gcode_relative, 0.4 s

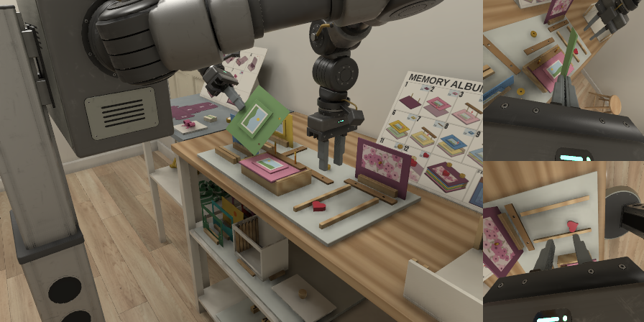R 478 -237 133, 0 0 -100, -100 0 0, 36. L 430 66 213, 20 -73 -65, -78 -52 35, 1. Base. Camera -115 -812 512, 47 78 -41, 84 -54 -5

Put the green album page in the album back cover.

T2 G91 G1 X-4.6 Y-36.4 Z-11.2 A-21.5 B11.0 C20.4 S0.0
